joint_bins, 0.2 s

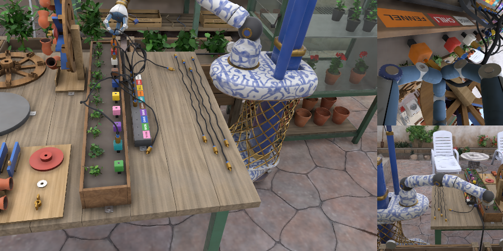R joints 39 64 20 43 34 84 -113, 671 -149 144, 28 75 -61, 8 61 79, 3, tips 0 -6 128, 10 4 132, -11 5 132. Torso joints 492. Base. Camera 699 1331 805, -22 -74 -63, -97 21 9

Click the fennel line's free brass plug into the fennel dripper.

128 128 128 128 128 127 128 0 128 128 128 128 128 128 128 128 128 128 128 128 128
